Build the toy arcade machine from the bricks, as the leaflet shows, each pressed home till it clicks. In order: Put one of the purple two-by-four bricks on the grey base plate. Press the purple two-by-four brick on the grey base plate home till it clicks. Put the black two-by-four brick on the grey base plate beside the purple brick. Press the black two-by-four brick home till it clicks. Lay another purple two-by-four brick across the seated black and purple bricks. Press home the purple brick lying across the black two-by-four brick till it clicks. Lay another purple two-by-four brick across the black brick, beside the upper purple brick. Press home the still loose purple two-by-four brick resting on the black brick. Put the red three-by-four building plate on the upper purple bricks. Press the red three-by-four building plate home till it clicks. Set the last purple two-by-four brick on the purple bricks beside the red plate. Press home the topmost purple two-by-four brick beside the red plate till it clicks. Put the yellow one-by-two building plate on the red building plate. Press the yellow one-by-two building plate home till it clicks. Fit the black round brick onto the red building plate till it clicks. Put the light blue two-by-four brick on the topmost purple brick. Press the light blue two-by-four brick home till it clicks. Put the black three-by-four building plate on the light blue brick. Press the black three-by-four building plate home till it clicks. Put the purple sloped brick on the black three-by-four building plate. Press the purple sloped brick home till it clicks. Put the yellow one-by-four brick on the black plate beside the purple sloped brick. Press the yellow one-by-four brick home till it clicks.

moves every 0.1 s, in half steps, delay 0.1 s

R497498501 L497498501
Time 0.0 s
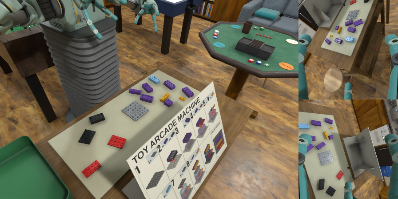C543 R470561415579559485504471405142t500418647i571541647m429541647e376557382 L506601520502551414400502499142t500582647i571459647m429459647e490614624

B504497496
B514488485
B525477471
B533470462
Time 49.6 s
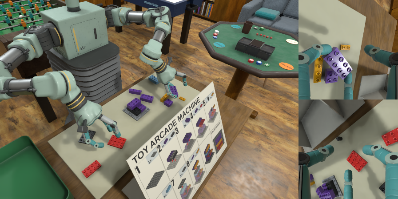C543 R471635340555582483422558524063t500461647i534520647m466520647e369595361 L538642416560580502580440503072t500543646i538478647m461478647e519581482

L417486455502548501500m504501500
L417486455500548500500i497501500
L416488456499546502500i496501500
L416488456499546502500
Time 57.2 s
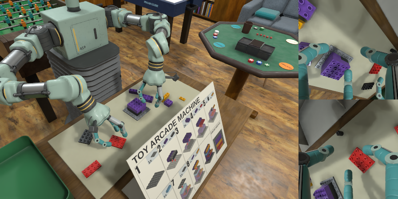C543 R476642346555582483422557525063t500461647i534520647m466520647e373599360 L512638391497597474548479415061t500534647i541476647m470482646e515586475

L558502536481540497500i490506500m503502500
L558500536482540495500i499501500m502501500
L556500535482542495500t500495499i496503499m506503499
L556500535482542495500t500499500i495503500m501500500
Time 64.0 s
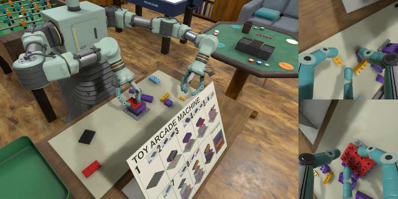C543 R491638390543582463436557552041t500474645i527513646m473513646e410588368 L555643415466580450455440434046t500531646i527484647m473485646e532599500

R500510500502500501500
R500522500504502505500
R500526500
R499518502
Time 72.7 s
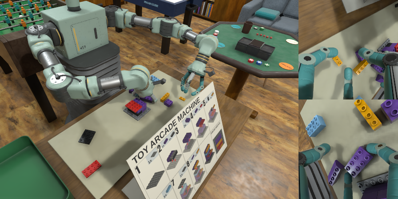C543 R506653419519582554474558423075t500455646i540523647m460522647e425609376 L555643415466580450455440434046t500531646i527484647m473485646e532599500

R497500501t500501500i498499500m502499500
Rt500504500i495497499m506497499
R497498501t500499500i499500500m501501500
Rt500499500
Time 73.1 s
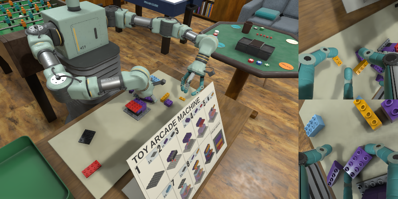C543 R506654419519582554474557423070t500458646i538521646m462521646e425609376 L555643415466580450455440434046t500531646i527484647m473485646e532599500

hold
R497494501i498501500
R497488501
R497464501500506500500m502501500
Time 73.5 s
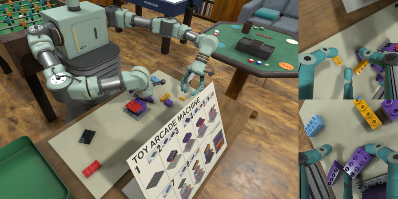C543 R506653419519582554474557423072t500457646i539522647m461522646e425609376 L555643415466580450455440434046t500531646i527484647m473485646e532599500

R494436498498512499500e494478494
R485418483498524499500i498500500e473474482
R475418462500534500500e456472473
R463428440501540498500i497500500m503499500
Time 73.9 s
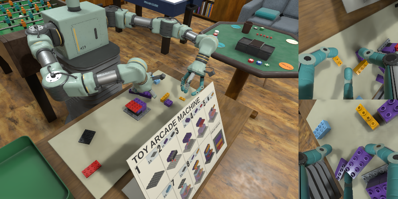C543 R504642416525582551464557426073t500457646i539522647m461523646e421604373 L555643415466580450455440434046t500531646i527484647m473485646e532599500

R456444428501542498500
R460466433501534498500
R469484446500524500500i497499500
R480498468500514500500
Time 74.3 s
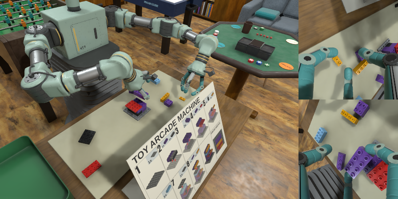C543 R498635404536582545450558436072t500457646i538523647m462522647e409602367 L555643415466580450455440434046t500531646i527484647m473485646e532599500

R490504486m503499500
R497506498
Rm504499501
Ri496499500
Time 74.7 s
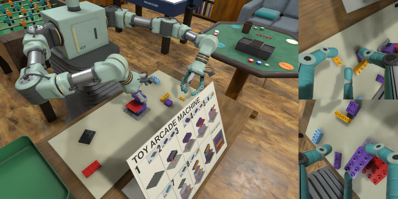C543 R498636402538582544448558437072t500457646i538522647m462522647e407602366 L555643415466580450455440434046t500531646i527484647m473485646e532599500

Rm504499500
hold
Rm504499499
R499498502503498499500
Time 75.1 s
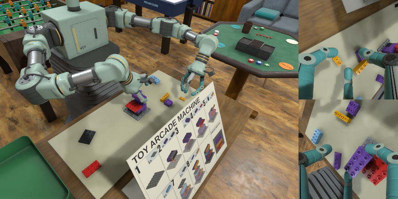C543 R498636402538582544448558437072t500457646i538522647m462522647e407602366 L555643415466580450455440434046t500531646i527484647m473485646e532599500

R501502503i496498499
R501508503503498499500m504499499
R499516502503498499500
R497518501
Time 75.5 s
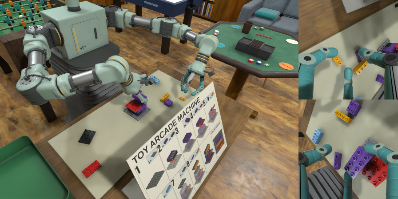C543 R498637402537581545449559437071t500457646i538521647m462522647e407603366 L555643415466580450455440434046t500531646i527484647m473485646e532599500

R497518501i495500499
R497514501m504500498
R497512501
R497510501
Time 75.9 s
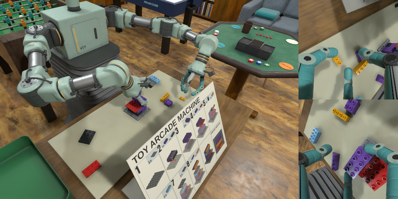C543 R498640402537580546449559438071t500457646i538521646m462522646e407606366 L555643415466580450455440434046t500531646i527484647m473485646e532599500

R497506501
Rm505500500
hold
hold
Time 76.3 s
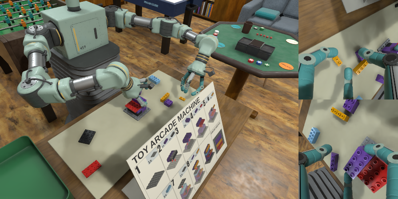C543 R498642402537581546449559438071t500457646i538521646m462522646e407606366 L555643415466580450455440434046t500531646i527484647m473485646e532599500

R500498500500502500500i495501500
R501498498500504500500m506500500
hold
Ri496500500m506500501
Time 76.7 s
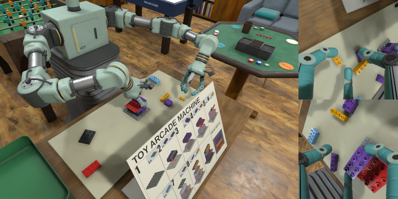C543 R498642402538581546448559438071t500457646i538522647m462522646e407606366 L555643415466580450455440434046t500531646i527484647m473485646e532599500

hold
hold
Rt500491500i504505500m498504500
R501498503i505506500m496505500
Ri506506500m495506500
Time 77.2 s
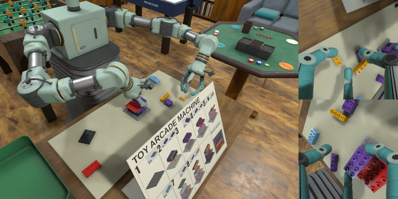C543 R498641401538581546448559438077t500452646i540524647m461523647e407606366 L555643415466580450455440434046t500531646i527484647m473485646e532599500

Ri504502500m496503500
Ri503499500m497500500
hold
hold
R499480502493500507500
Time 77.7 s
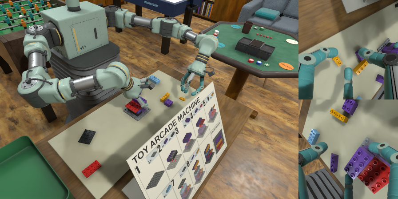C543 R498642402538581546448559438087t500448646i545526647m456526647e407606366 L555643415466580450455440434046t500531646i527484647m473485646e532599500

R498462503485500516500
R494452513476498525500
R488458521473498530500
R482472531471496533500
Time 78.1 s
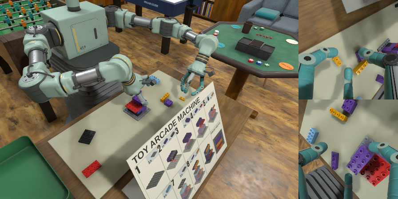C543 R498636402529588538443548433087t500448646i545526647m456526647e413595369 L555643415466580450455440434046t500531646i527484647m473485646e532599500

R478484536470496535500
R475496541470496535500
R476502539471496533500
R479510532474498528500
